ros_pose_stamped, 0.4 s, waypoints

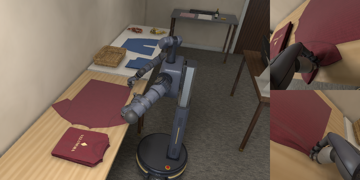R 424 -243 17, 0 -1 -100, 100 -3 0, 0, tips 17 38 126, 21 51 126, 7 49 126, -13 47 122, -28 49 109. L 350 207 16, 1 0 -100, -91 -40 -1, 0, tips 16 -40 125, 22 -53 126, 5 -50 125, -12 -47 121, -28 -49 109. Base. Camera -35 1577 1254, 18 -81 -56, -97 -25 4
right_pose: {position: {x: 0.4242, y: -0.2434, z: 0.0170}, orientation: {x: 0.716, y: 0.698, z: 0.000, w: 0.003}}
right_gripper: {position: 0.0000}
right_thumb: {thumb_x: 0.0169, thumb_y: 0.0383, thumb_z: 0.1255}
right_index: {index_x: 0.0209, index_y: 0.0510, index_z: 0.1258}
right_middle: {middle_x: 0.0070, middle_y: 0.0492, middle_z: 0.1262}
right_ring: {ring_x: -0.0128, ring_y: 0.0471, ring_z: 0.1221}
right_little: {little_x: -0.0279, little_y: 0.0493, little_z: 0.1094}
left_pose: {position: {x: 0.3500, y: 0.2072, z: 0.0162}, orientation: {x: -0.838, y: 0.546, z: -0.001, w: 0.003}}
left_gripper: {position: 0.0000}
left_thumb: {thumb_x: 0.0162, thumb_y: -0.0403, thumb_z: 0.1255}
left_index: {index_x: 0.0218, index_y: -0.0530, index_z: 0.1265}
left_middle: {middle_x: 0.0048, middle_y: -0.0504, middle_z: 0.1254}
left_ring: {ring_x: -0.0121, ring_y: -0.0471, ring_z: 0.1212}
left_little: {little_x: -0.0278, little_y: -0.0494, little_z: 0.1093}
base: {forward: 0.0000, left: 0.0000, turn_left: 0.000}

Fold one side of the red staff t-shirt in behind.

right_pose: {position: {x: 0.4253, y: -0.2440, z: 0.0269}, orientation: {x: 0.716, y: 0.697, z: -0.015, w: -0.017}}
right_thumb: {thumb_x: 0.0199, thumb_y: 0.0771, thumb_z: 0.1054}
right_index: {index_x: 0.0190, index_y: 0.0296, index_z: 0.1157}
right_middle: {middle_x: 0.0047, middle_y: 0.0371, middle_z: 0.1201}
right_ring: {ring_x: -0.0127, ring_y: 0.0474, ring_z: 0.1220}
right_little: {little_x: -0.0278, little_y: 0.0493, little_z: 0.1094}
left_pose: {position: {x: 0.3531, y: 0.2068, z: 0.0416}, orientation: {x: -0.823, y: 0.568, z: 0.009, w: -0.015}}
left_thumb: {thumb_x: 0.0196, thumb_y: -0.0782, thumb_z: 0.1049}
left_index: {index_x: 0.0185, index_y: -0.0292, index_z: 0.1155}
left_middle: {middle_x: 0.0050, middle_y: -0.0414, middle_z: 0.1204}
left_ring: {ring_x: -0.0121, ring_y: -0.0475, ring_z: 0.1216}
left_little: {little_x: -0.0278, little_y: -0.0501, little_z: 0.1093}
